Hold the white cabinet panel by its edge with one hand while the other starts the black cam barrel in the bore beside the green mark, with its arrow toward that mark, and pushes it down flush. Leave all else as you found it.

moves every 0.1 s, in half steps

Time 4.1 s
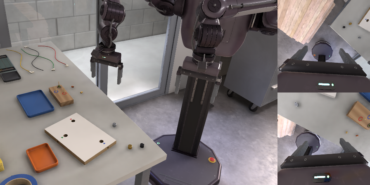C533 R480652503500600500406500534110e473553571 L559625440500600500406500534110e629543467

R503498503500500500460 L503498503500500500460
R500498503493494502460 L500512503491512505460
R499498502481484505460 L494530508477528512460
R502496501475480505460 L491538511472536516500
R502496501476480504460 L488536511470538517460
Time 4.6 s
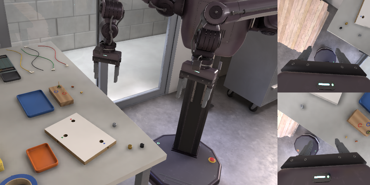C533 R479652502499599486403502523070e472562581 L557632441490598484415500553076e635544465

R504498498478480505460 L490534510474536520460
R508500494482480506467e503638541 L491532508479530519460
R507500495485482506500e513608526 L492530506482528519460e529512490
R502502501487486507500e519572528 L493530505483528517460
R504500495484482507500 L491534508481534523500
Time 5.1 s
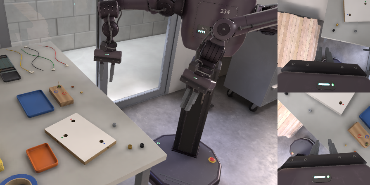C533 R480652500498595469400500505030e474593593 L554641443467590472435500576004e645547462

R508500491480476509500 L490540512479540529500
R511500486480472512500 L490544512482538529500
R512500482480472515500 L487544510487530526500e534546484
R513502474482472516500 L491530505492518516500
R516506471486470514500 L497512503
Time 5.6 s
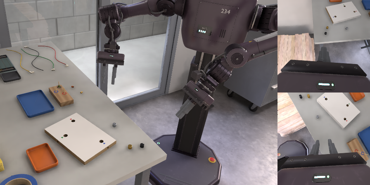C533 R483653495498587452403486479030e482609600 L551652445442577473457500590000e655558458

R521504468487468516500
R523504465489468517500
R528506459492468516500
R532508451496466515500
R531506453500470513500
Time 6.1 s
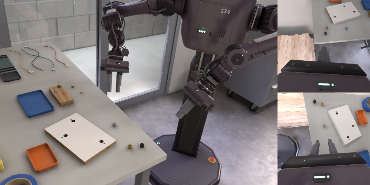C533 R490655483502584446417471452030e478606595 L551652445442577473457500590000e655558458

R523506462501476511500
R521506468502480510500e488514451
R526506462505478509500e503564433
R535508451508472509500
R541510440511470509500
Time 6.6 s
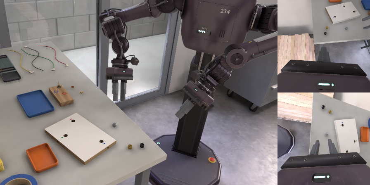C533 R497658471507587451434467433030e476611578 L550652445442577473457500591000e655558458

R544512433515470510500e507528377
R546512431518468510500e507504371
R546510431519468508500e507476371 L503498503
R548512431519470505500e510454374
R546510431520472504500e518436373
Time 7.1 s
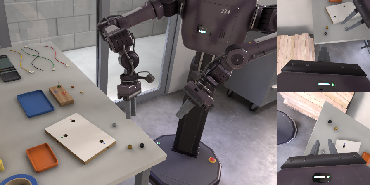C533 R510663452513595470459478411030e479609544 L551652445442577473457500590000e655558458

R544512433524472502500e536434370
R546512431526472500500e558432369
R545512436524476499500e575434376
R534508445520482501500e586442392
R522504464513486500500e574460421
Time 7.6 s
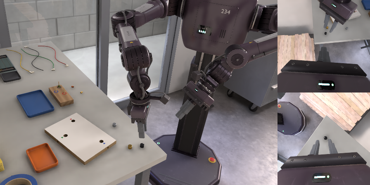C533 R521666434517598495481499402030e495592512 L551652445442577473457500591000e655558458

R510498485506494499500
hold
hold
hold
hold
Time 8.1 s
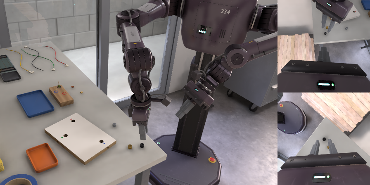C533 R521666433517598497483500402030e500589508 L551651445442577473458500591000e656558458

hold
hold
hold
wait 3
R503498505
L503498503
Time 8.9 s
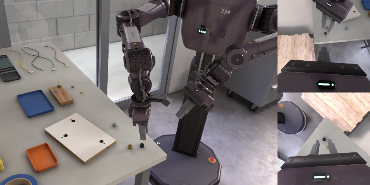C533 R522666433517598497482500402030e500589508 L551652445442577473458500591000e656558458

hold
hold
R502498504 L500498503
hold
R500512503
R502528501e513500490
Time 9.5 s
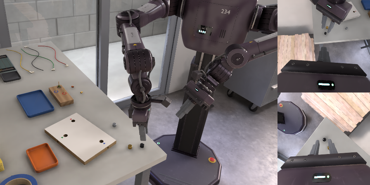C533 R522669434517598497482500402030e500590508 L551651445442577473457500591000e656558458

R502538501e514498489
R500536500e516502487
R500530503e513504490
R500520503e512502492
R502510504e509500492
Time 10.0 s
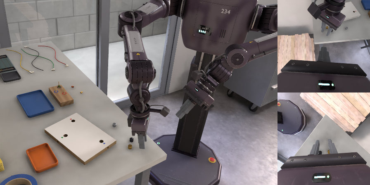C533 R522677433517598497482500402030e502590507 L551651445442577473458500591000e656558458

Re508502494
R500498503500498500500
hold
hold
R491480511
